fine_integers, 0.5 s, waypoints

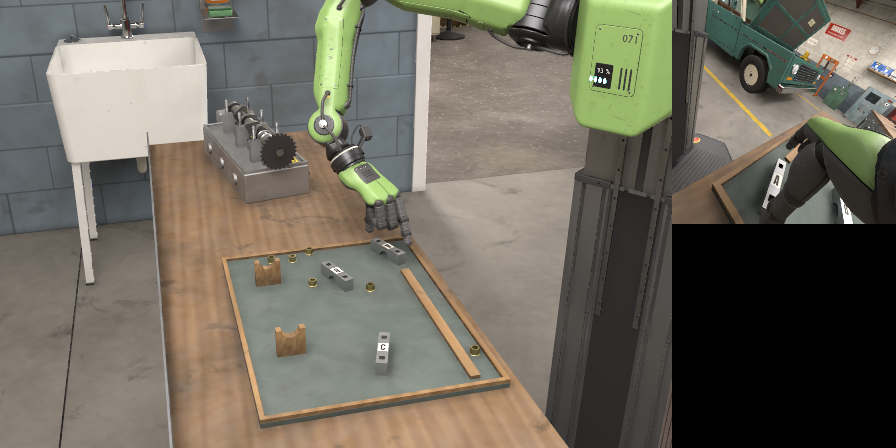R 329 -301 918, -9 15 -98, 18 97 14, 65, tips 15 -8 124, 15 101 125, 7 44 74, -10 40 66. Base. Camera 1363 519 1562, -66 -61 -43, -67 74 -1
32914,-30055,91809,-2699,-30142,-2224,6513,1471,-773,12435,1498,10091,12517,656,4388,7434,-989,4013,6559,0,0,0

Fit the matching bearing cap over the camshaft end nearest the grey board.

32985,-29960,89053,-2921,-31321,136,6461,1476,-776,12458,1511,10042,12545,655,4384,7439,-991,4007,6515,0,0,4
